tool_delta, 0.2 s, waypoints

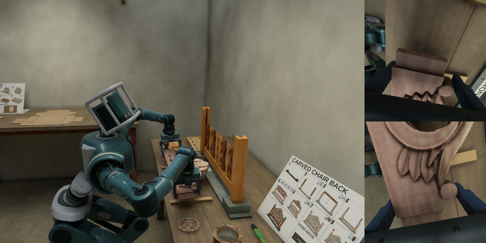R 35 638 1096, 4 98 19, 98 -8 18, 98. L -52 638 1568, 11 98 -16, 98 -8 18, 99. Base. Camera 1419, 1 27 96, 100 -2 0

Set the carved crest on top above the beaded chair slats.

R508510454481499496490 L491510454481499503490
